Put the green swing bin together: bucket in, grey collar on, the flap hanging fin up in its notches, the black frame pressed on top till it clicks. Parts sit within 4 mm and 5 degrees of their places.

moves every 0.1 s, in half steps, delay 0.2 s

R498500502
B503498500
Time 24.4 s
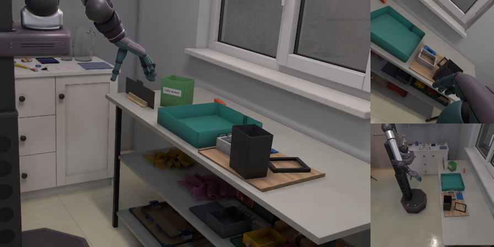C519 R464589618500600500590500544096t515488623i521606624m504606625r487607622l472604602e397467631

B511494500
R502500500 B522487500
B534481500
B543476500
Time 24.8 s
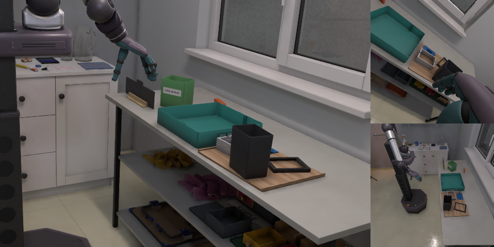C519 R467589618501600500590500544096t515488623i521606624m504606625r487607622l472604602e399467631

B549472500
B553470500
B554469500
B554469500
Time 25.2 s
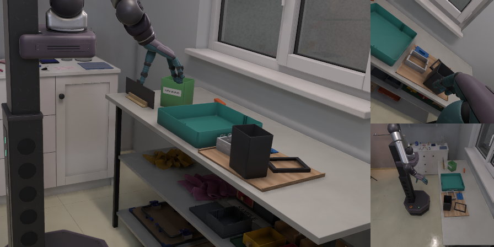C519 R490589617500600500590500544096t515488623i521606624m504606625r487607622l472604602e419467630

B551471500
B546474500
B538478500
B529483500
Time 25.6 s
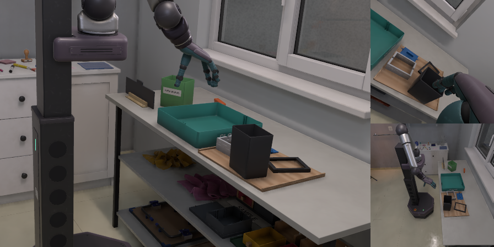C519 R517589615500600500590500544096t515488623i521606624m504606625r487607622l472604602e446467628

B519489499
B508496499
hold
hold
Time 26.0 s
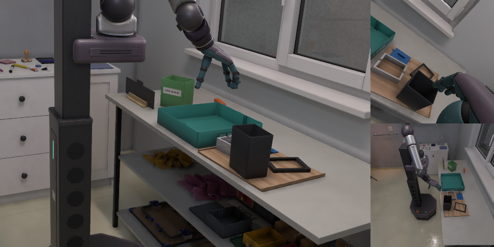C519 R530589614500600500590500544096t515488623i521606624m504606625r487607622l472604602e461467627

hold
hold
hold
hold
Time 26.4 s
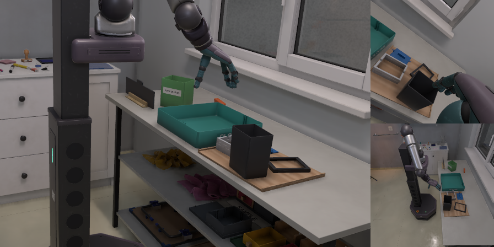C519 R529589614500600500590500544096t515488623i521606624m504606625r487607622l472604602e461467627

R498498502
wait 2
Rt500499500i500501500
Rt500494498i500507497m500504498r500502499
Rt500486493i500514492m500512493r500508496l500504497
Rt500480488i500522485m500515490r500516490l499511492
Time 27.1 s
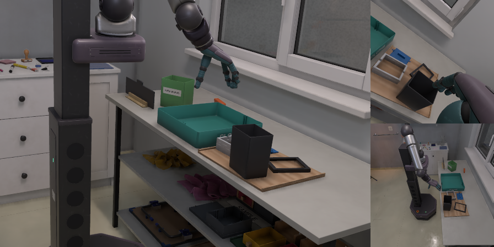C519 R529589614500600500590500544096t515488623i521606624m504606625r487607622l472604602e462467627

Rt501482487m500516488r500518487l499515488
Rt499488489i500512489r500512490l498516486
Rt500494493i500506493m500510492r500508493
Ri500503497r500506495
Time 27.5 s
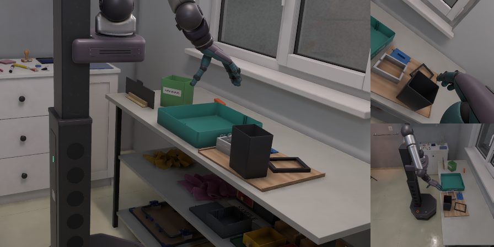C519 R529589614500600500590500544096t515469613i521624613m504621616r487621613l471613596e462467627

Rm500504497l499504495
R506506503t500507507i500488510m500488510r500489509l502489510
R521518508t500512510i500487510m500488510r500488510
R543532514502502500500t500512509i500486510m500487509r500488509l502488510
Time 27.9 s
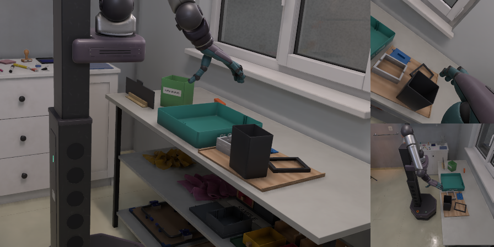C519 R529589614500600500590500544096t515464606i521630607m504630608r487630605l470622587e462467627

R562546522504502500500t500510506i500486509m500487508r500487508l500494504
R576556525506502501500r500495503l499498502
R584564528506502501500t500504502i500494503m500496503r500495503
R588566528506502503500t500503502i500497501m500497502r500497502
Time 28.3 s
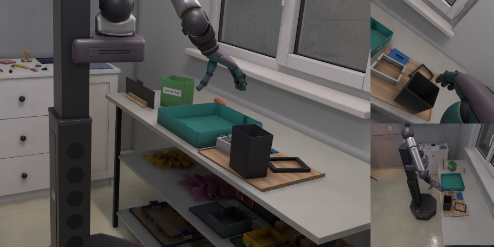C519 R535594616500600501590500543096t515476616i521615619m504616620r487616616l473607601e466471623

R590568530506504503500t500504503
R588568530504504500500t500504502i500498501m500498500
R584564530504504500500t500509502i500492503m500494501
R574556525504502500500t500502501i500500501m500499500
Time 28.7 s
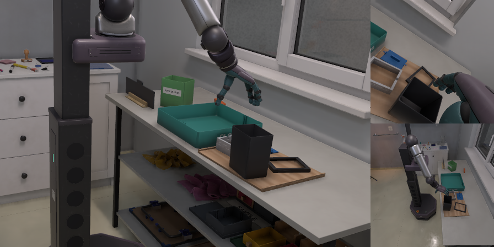C519 R551605620498600505591500542096t515481620i521608623m504609624r487610620l472607601e479482617

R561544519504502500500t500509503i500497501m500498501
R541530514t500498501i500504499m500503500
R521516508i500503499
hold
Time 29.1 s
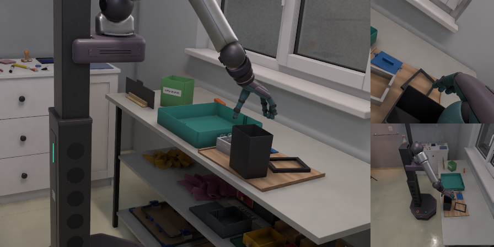C519 R564616625497600508592499540096t515487622i521605624m504606625r487609621l472607601e492493616

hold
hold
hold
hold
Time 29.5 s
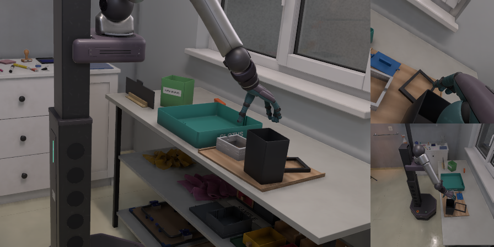C519 R567618626497600509592499540096t515485622i521606624m504608625r487609621l472607601e494496616

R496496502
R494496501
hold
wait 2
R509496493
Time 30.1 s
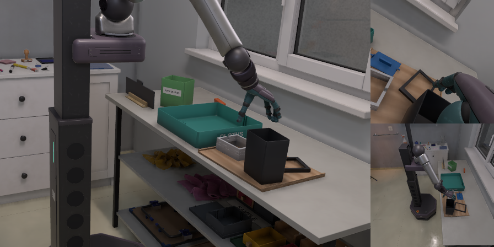C519 R567618626498600509592499540096t515485622i521606624m504608625r487609621l472607601e493495616

R522494482
R535498469
R541504466
R539512467
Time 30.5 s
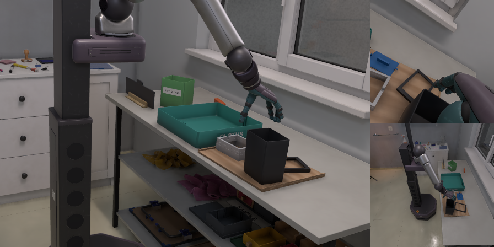C519 R569617624498600509592499540096t515485622i521606624m504608625r487609621l472607601e494496616

R530516475
R515512485
hold
R500500500
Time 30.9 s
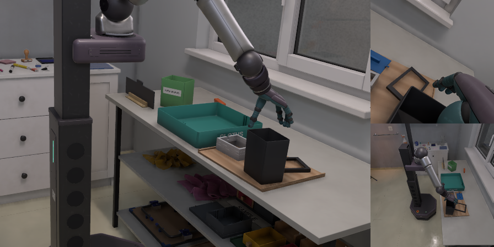C519 R576620619497600509592499540096t515485622i521606624m504608625r487609621l472607601e499501617

hold
hold
R498516500500500498500e506514497
R498534500
R496546500
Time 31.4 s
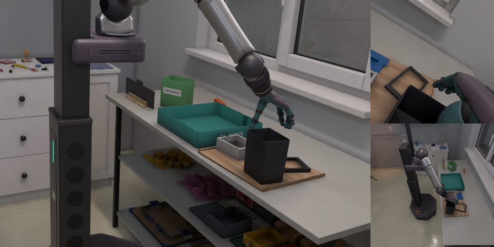C519 R577620618498600509592499540096t515485622i521606624m504608625r487609621l472607601e500502617

R496542500
R496526500
hold
hold
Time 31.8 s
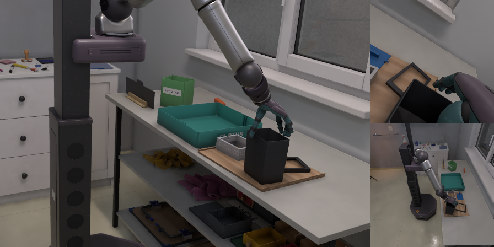C519 R577628618498600509592498540096t515485622i521606624m504608625r487609621l472607601e501507615

Rt500507502i500495501m500493500r500494501l500495503
Rt500513502i500488501m500487500r500488501l500490505
Ri500487501m500489501
Ri500501500m500488501r500487500
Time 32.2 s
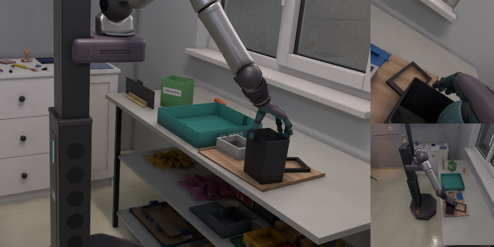C519 R577629618498600509592498540096t515488623i521602625m504605625r487606621l472604602e502509615

Rt500506502i500502501m500500501r500496500l500498501
Rt500515503i500497502m500499501
Rt500525503i500489502m500498500r500498500
Rt500525502m500495500
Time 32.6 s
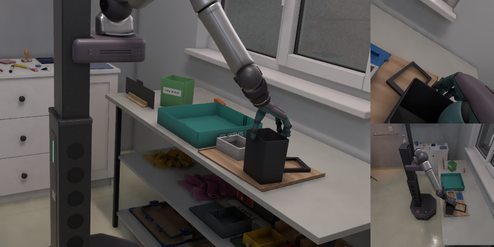C519 R577629618498600509592498540090t516494624i521600626m504597626r487596621l472597606e502509615

Rm500494500r501496501
R498498502t500522501r501495501
hold
Rt499521501i499489502
hold
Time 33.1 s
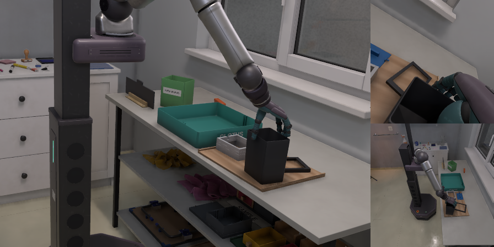C519 R577629618498600509592498540087t516497625i521599626m504598625r487598621l472596606e502508615

hold
R495482506
R493462513500498498500
R487440533500496498500
R477428554500494500500
R469424580500492500500
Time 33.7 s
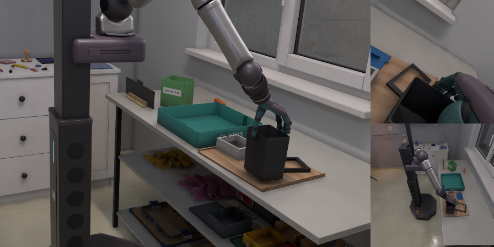C519 R576625619499600509592498540087t516497625i521599626m504598626r487598621l472596606e501506615

R463426599500492500500
R460432611500490500500
R457440617500490500500
R455446620500490500500t498521501i500489502m501493500
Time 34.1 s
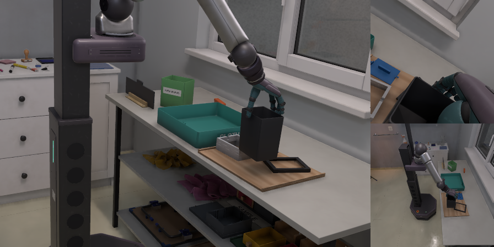C519 R571613633498600509590498544087t516497625i521599626m504598626r487598621l472596606e496494620

R453452622500488502500e480446542
R453456622500488502500e482450545
R453458624500488500500e484456543
R453462626500488500500
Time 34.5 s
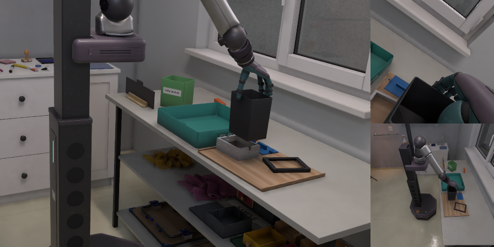C519 R564604654498600508587498550087t515497625i521599626m504598625r488598621l472596606e491483626

R453464626502488500500
R453466626502486500500
R453468626502486500500
R453470626500486500500
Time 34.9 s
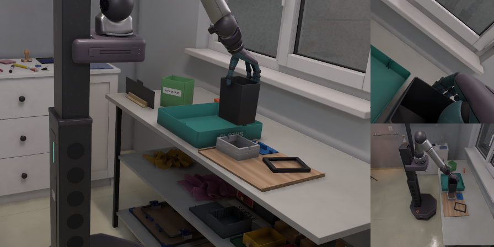C519 R556597676497600508583498556087t515497625i521599626m504598625r488598621l472596606e489476633

R453474626500488500500
R453474626500488500500
R453476626500488500500
R452478628502486500500
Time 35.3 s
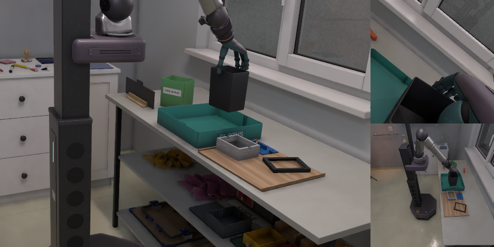C519 R548593698496600508578498562087t515497625i521599626m504598625r488598621l472596606e489473638

R452480628502486500500e525496552
R453482626500486500500e529498559
R453482626500486500500e528498567
R453484626500488500500
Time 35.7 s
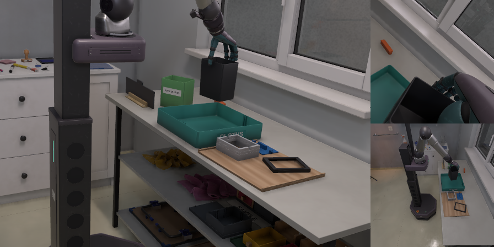C519 R540589720495600508573498569087t515497625i521599626m504598625r488598621l472596606e492471646

R452486628500488500500
R452488628500488500500e527506583
R452490628502486500500e527510583
R453492626502486500500e527516581
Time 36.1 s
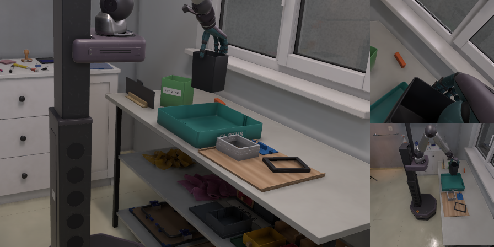C519 R531587743494600507567499574087t515497625i521599626m504598625r488598621l472596606e497471659

R453492626502488500500t500521502m500494500r500495501e527520585
R453496626500488500500e527528585
R453498626500488500500e526534587
R453502626500488498500e526540589
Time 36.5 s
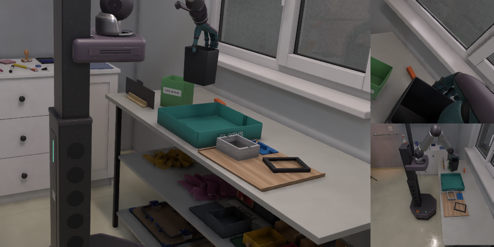C519 R523586765494600507561499579087t515497625i521599626m504598625r487598622l472596606e501473674

R453502626502490498500
R453506626502490500500
R453510624502490500500
R455514618500490500500
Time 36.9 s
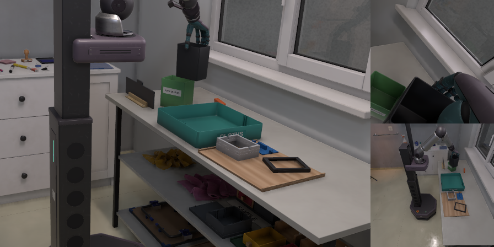C519 R515587788494600506556499583087t515497625i521599626m504598625r487598622l472596606e506479689

R458516611500492498500
R466516591502494500500
R474514568502494500500
R484508539
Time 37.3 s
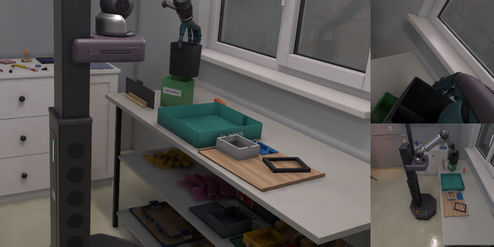C519 R507590809493600505551499586087t515497625i521599626m504598625r487598622l472596606e507488706

hold
hold
hold
hold
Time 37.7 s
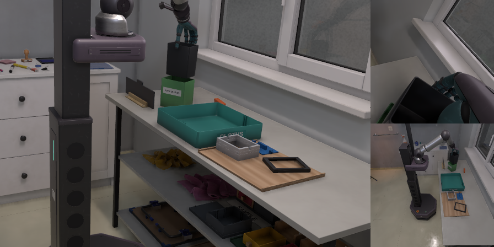C519 R504592816493600505549499587087t515497625i521599626m504598625r487598622l472596606e507493713

hold
R500496496
R501496494
hold
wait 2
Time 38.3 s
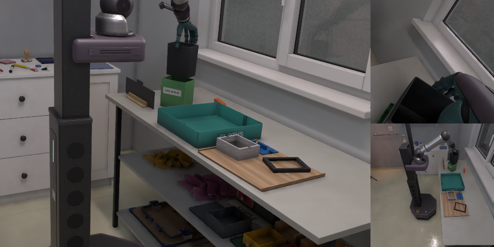C519 R505591816493600506549499587087t515497625i521599626m504598625r487598622l472596606e507493713

R489508493498502498500
R479518488496504498500
R477528490
R485534493
R494552495
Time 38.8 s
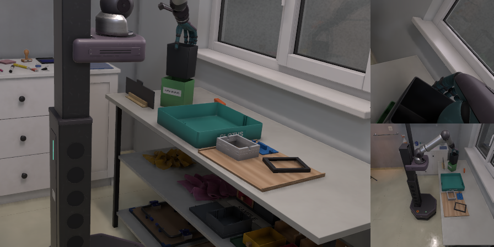C519 R503593815494600505550499587087t515497625i521599626m504598625r487598622l472596606e506493714

R498570496
R498590498e517562532
R498604496e521576532
R498604496e522580528
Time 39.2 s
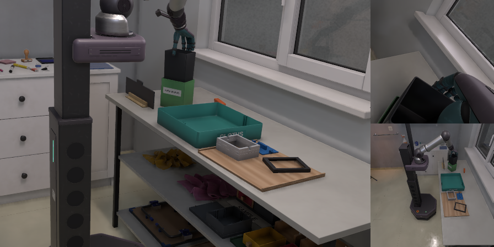C519 R502602815494600504551500586087t515497625i521599626m504598625r487598622l472596606e506497718

R500594496
R498572498
R498550498t501516502i500492502m500496500r500497501l501499501
R498530496t500505501i500497501m500499500r500499500l500500501
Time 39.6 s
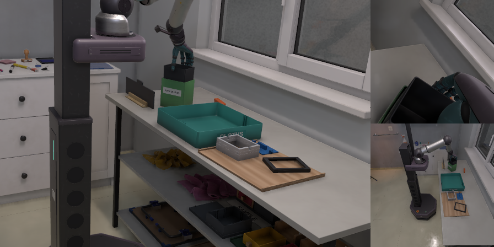C519 R502620815494600504550500586087t515497625i521599626m504598625r487598622l472596606e510510723

R500518496t500499500i500501500m500501500r500501500l500501500
Rt499497500i500502499m500503500r500503500l500503498
Rt500496499i500504499m500505500r500504500l500506497
Rt500495499i500506498m500507500r500507500l500508496
